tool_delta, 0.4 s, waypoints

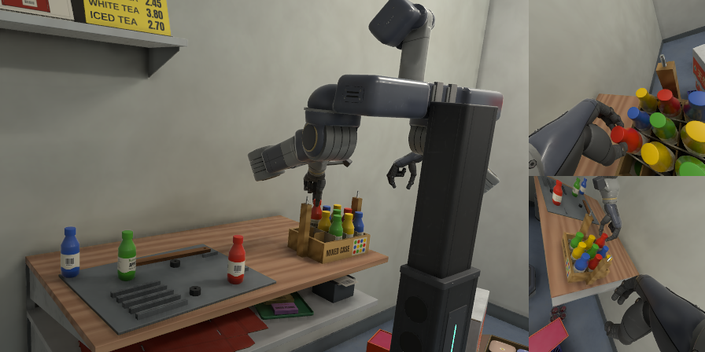R 559 318 1701, 0 100 0, -98 0 18, 38, tips 15 21 124, 24 73 125, 7 73 125, -9 40 66, -21 39 60. L 227 389 1618, 2 100 0, -6 0 -100, 23, tips 15 -26 124, 24 -64 126, 6 -64 125, -10 -43 56, -22 -42 50. Base. Camera 564, 1 19 98, 100 -8 0

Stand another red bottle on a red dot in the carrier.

R500500500500500500501t500500500i500499500m500499500r500500499l500500499 L497501529501501500485t502486497i498510497m499505498r500500500l501501501 B500500500
